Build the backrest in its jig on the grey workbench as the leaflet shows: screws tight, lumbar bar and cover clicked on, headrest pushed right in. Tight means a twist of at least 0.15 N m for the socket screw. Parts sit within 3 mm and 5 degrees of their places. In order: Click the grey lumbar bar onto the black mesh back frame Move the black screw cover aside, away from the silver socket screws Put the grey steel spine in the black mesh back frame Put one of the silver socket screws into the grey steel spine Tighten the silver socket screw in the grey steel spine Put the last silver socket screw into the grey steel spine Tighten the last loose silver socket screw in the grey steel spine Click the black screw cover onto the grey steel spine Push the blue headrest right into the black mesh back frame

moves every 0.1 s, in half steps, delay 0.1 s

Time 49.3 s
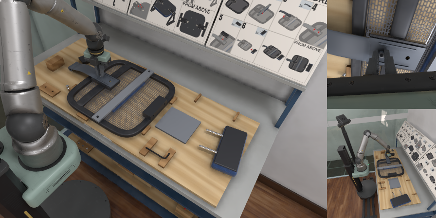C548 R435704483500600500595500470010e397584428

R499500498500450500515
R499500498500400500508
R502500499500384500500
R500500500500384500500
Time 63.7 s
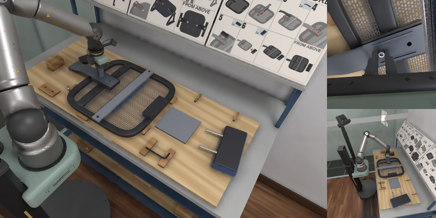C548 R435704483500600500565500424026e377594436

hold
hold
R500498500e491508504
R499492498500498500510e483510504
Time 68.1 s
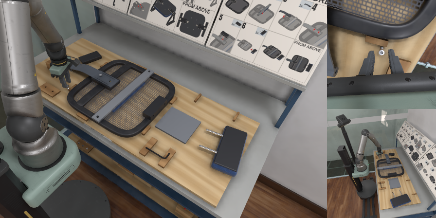C548 R396711471500600500479500402028e402578420

R500508500
hold
hold
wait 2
R503476501500494500500
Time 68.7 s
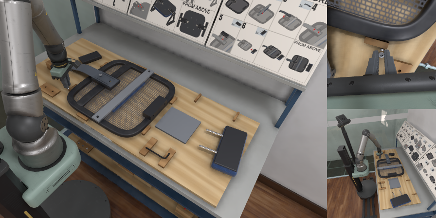C548 R396713471500600500479500402010e402579421

R508448502500484500500
R527430502501454502500e518474446
R553434504499422503500e529478448
R580456506498408501500
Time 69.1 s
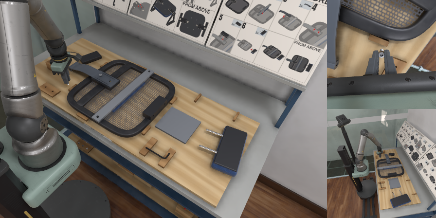C548 R399703471500600500497500400010e404575413

R601482509500404500500
R608496509501402502500
R604498507501406502500
R578496507500428500500
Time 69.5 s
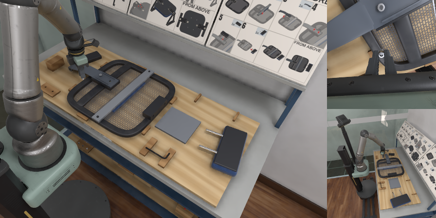C548 R419697473499600499564500423010e414575409

R550498504500454500500
R537498502500466500500
R535498503500468500500
R535500503501468502500e534506497
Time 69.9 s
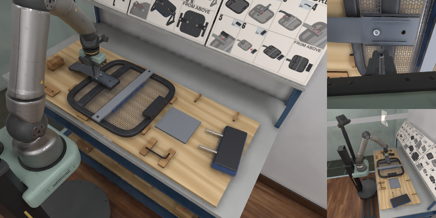C548 R434697473499600499591501459010e423576409

R537502502501468502500e563514488
R539502501500466500500e594524475
R540502503500464500500e611536469
R541502505501464502500e613544468
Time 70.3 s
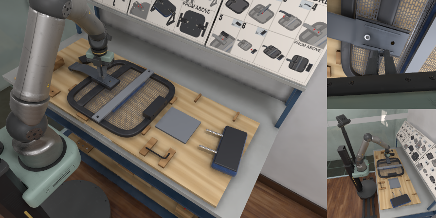C548 R442697474499600498599501484010e442581405

R528508503501476502500e580538480
R514514503501490502500e539522494
R501512502e513510501
Re503502501
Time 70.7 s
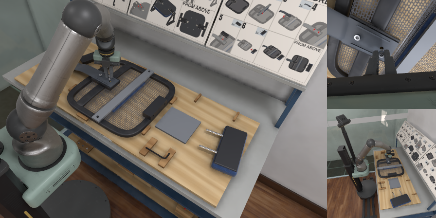C548 R447699475498600499600502498010e452587402

hold
hold
R500504500499498498500
R500506500e510508501
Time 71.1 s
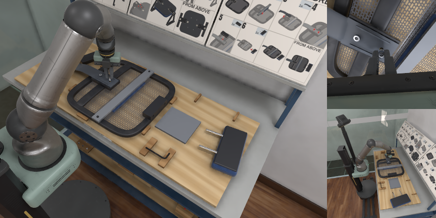C548 R447699475498600499600502499010e453587402

R500508500e518512498
R499510498e518510498
R500510500e516510499
R500510500e516512499
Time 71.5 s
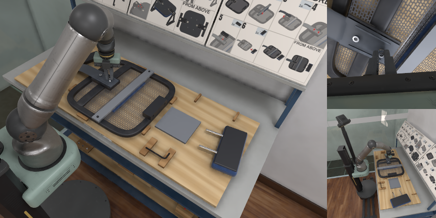C548 R447701474498600498600502499010e456589403

R500510500502500499500e516512499
R500510500e513510499
hold
hold
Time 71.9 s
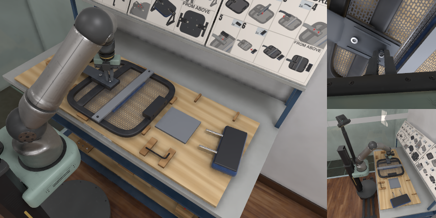C548 R447703475499600499600501499010e459591402

hold
R500504500500550500500
R500504500500600500500
R500504500500616500500
R500504500500618500500
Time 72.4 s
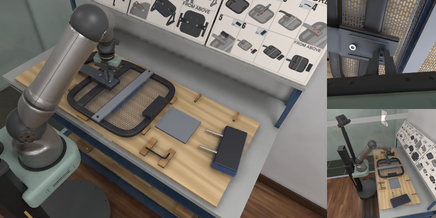C548 R447703475499600500593501463010e455589403

R500504500500620500500
R500504500500620500500
R500504500500618500500
R500504500500618500500
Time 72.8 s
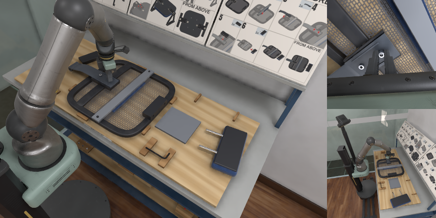C548 R447703475499600501529501404010e445584407

R500504500500618500500
R500504500500620500500
R500504500500620500500
R500504500500618500500
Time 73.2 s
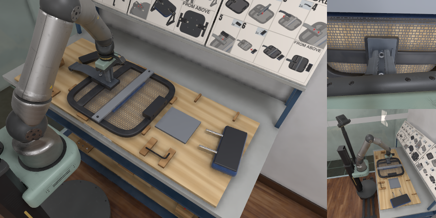C548 R447703475500600502444501417010e436581410

R500504500500618500500
R500504500500620500500
R500504500500620500500
R499504498500620500500
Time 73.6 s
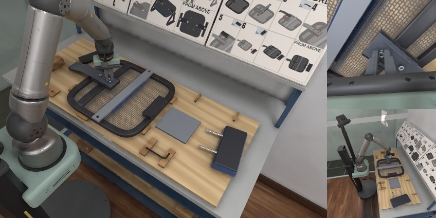C548 R447703475501600501400501492010e429580413

R499504498500618500500
R499504498500618500500
R499504498500620500500
R499504498500618500500
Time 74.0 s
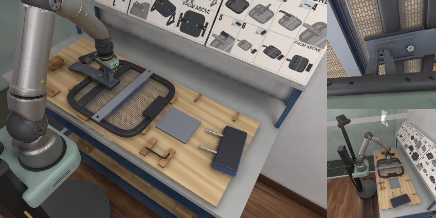C548 R447703475502600500432501573010e422579417

R499504498500618500500
R499504498500620500500
R500504500500620500500
R500504500500618500500
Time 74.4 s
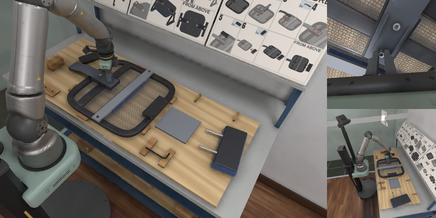C548 R447703475501600498526501597010e415580421

R498504501500618500500
R498504501500620500500
R498504501500618500500
R500504500500618500500e478506514
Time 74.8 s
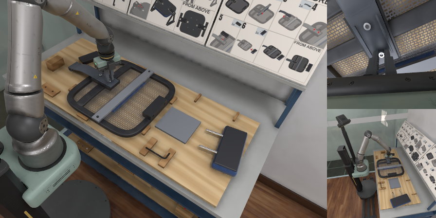C548 R447703474499600498587501550010e410581423

R500504500500620500500
R500504500500612500500
R500504500500570500500
hold
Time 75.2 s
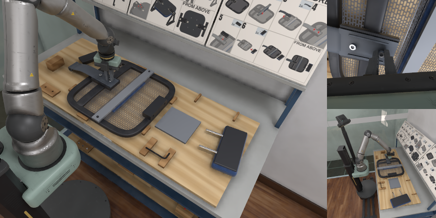C548 R447703474498600500594501465010e405582426

hold
hold
R500502500501452497514
R500500500501402497508
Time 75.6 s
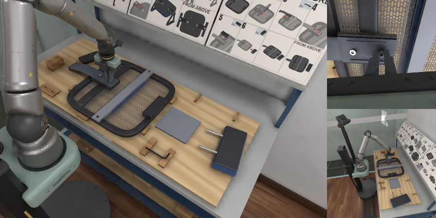C548 R447703475499600500592501460011e405582426

R500500500502386499500
R501498502502384499500
R501498502500384500500
R500500500500384500500
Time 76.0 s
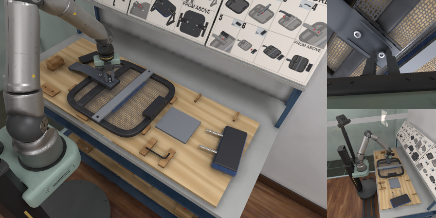C548 R447703475500600500594500534018e409581423

R500500500500384500500
R500500500500384500500
R500500500500386500500
R500500500498386501500
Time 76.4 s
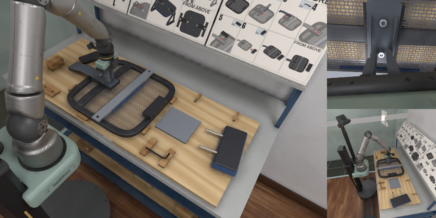C548 R447703475501600500533500594018e415580420

R500500500498384501500
R500500500501384502500
R500500500501386502500
R500500500500386500500
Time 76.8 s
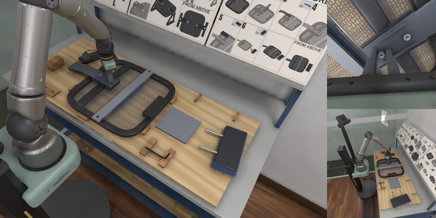C548 R447703475500600500448500585018e422579417

R500502500500384500500
R500500500500384500500
R500500500500384500500
R500500500500384500500
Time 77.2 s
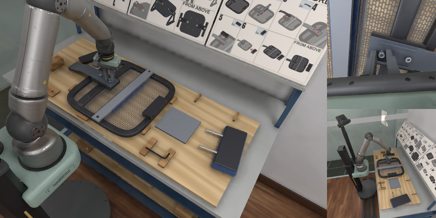C548 R447703475500600500401500514018e428580414

R500500500500386500500
R500500500500386500500
R499500498500384500500e538508485
R500502500500384500500
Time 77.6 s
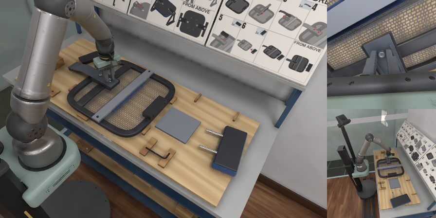C548 R447703475500600500426500433018e434581412

R500500500500386500500
R500500500500384500500
R502500499500384500500
R500502500500386500500
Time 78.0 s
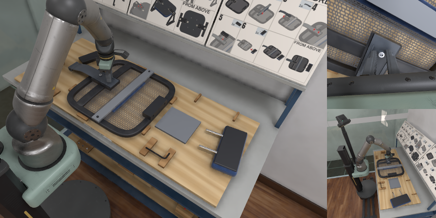C548 R447703475500600500505500400018e442583408

R500500500500386500500
R500500500500390500500
R500500500500422500500
R500500500500458500482
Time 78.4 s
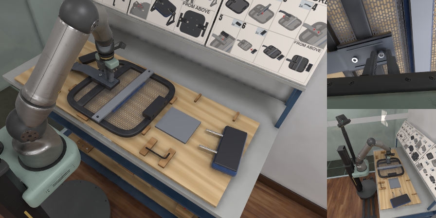C548 R447703475500600500579500439018e450586405

R500500500501482502500
hold
hold
R500500500500510500500
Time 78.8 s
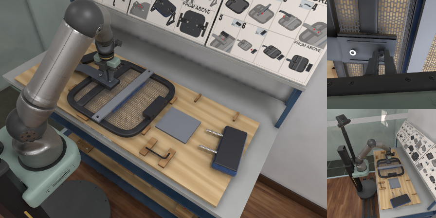C548 R447703475500600500590500456010e453587404

R500502500500550500500
R500502500500594500500
R500502500499614498500
R500502500499618498500
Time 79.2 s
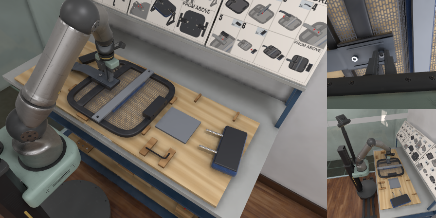C548 R447703475500600500568500426010e449585406

R500502500500616500500
R500502500500616500500
R500502500500616500500
R500502500500618500500
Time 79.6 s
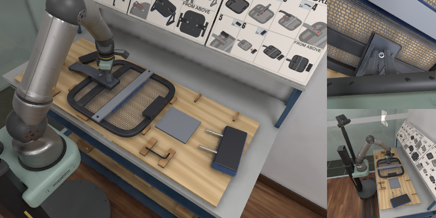C548 R447703475500600500485500401010e440582409

R500502500500618500500
R500502500500616500500
R500502500500616500500
R500502500500616500500
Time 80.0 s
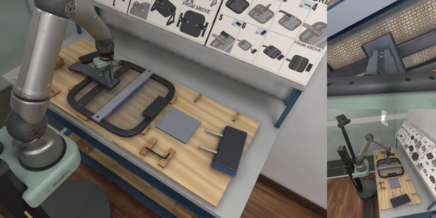C548 R447703475500600500414500450010e432580412

R500502500500616500500
R500502500500618500500
R500502500500618500500
R500502500500616500500
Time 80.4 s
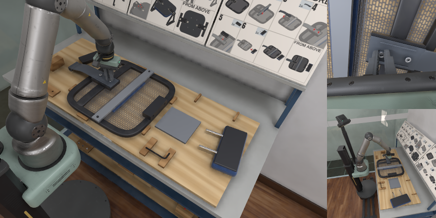C548 R447703475500600500407500536010e426579415

R500502500500616500500
R500502500500616500500
R500502500500616500500
R500502500500616500500
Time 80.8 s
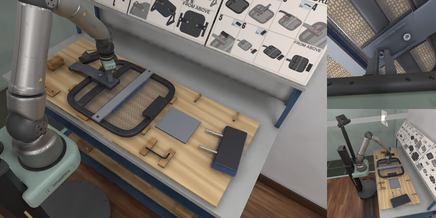C548 R447703475500600500469500595010e420579418

R500502500500618500500
R500502500500618500500e478504510
R500502500500616500500
R500502500500616500500
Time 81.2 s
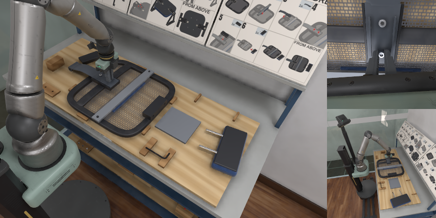C548 R447703475500600500564500577010e413580421

R500502500500618500500
R500502500500618500500
R500502500500616500500
R500502500499608498500
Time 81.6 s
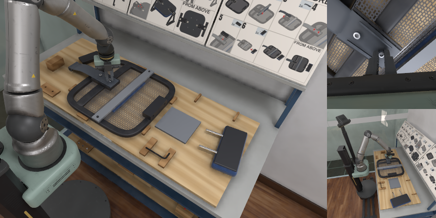C548 R447703475500600500600500509010e408581424

R500500500499566498500
R500500500500522500500
hold
hold
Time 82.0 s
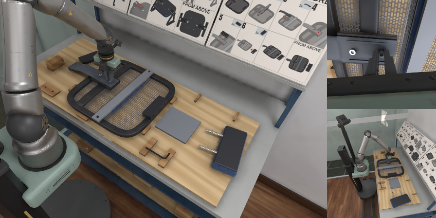C548 R447703475500600500591500458010e403582426

R500500500500450500514
R500500500500402500508
R502500499500386500500
R500500500500384500500
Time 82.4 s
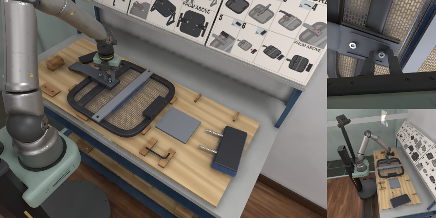C548 R447703475500600500600500493018e406581425

R500500500500384500500
R500500500500384500500
R500500500500384500500
R500500500500386500500
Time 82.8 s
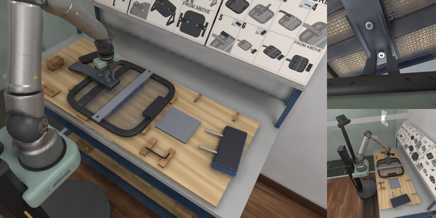C548 R447703475501600500560500580018e414580421

R500500500498386501500
R500500500498384501500
R500500500501384502500
R500500500501384502500
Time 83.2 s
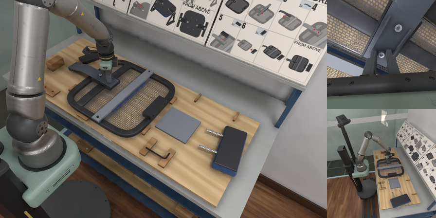C548 R447703475500600499487501599018e418580419

R500500500500384500500
R500500500500386500500
R500500500500386500500
R500502500500384500500
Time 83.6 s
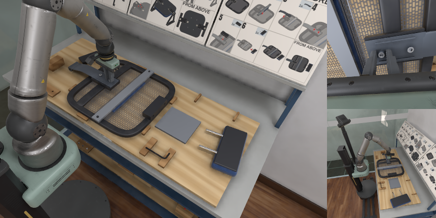C548 R447703475500600500415500553018e424580416

R500500500500384500500
R500500500500384500500e536504486
R500500500500384500500
R500500500500386500500
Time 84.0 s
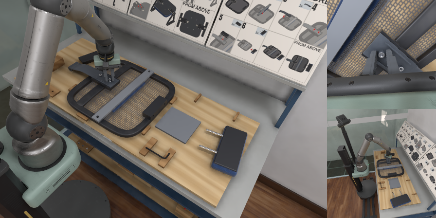C548 R447703475500600500405500468018e431580413

R500500500500386500500
R500500500500384500500
R500502500500384500500
R500502500500386500500
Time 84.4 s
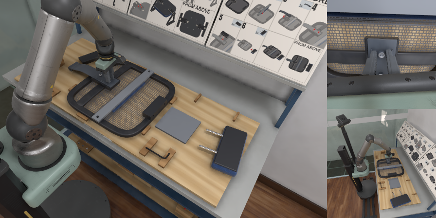C548 R447703475500600500475500403018e440582409

R500500500500386500500
R500500500500384500500
R500500500500384500500
R500500500500392500500
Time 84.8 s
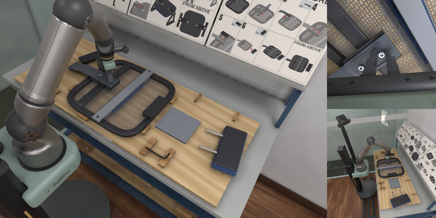C548 R447703475500600500550500413018e446585407

R500500500500422500500
R500500500500458500482
R500500500500484500500
hold
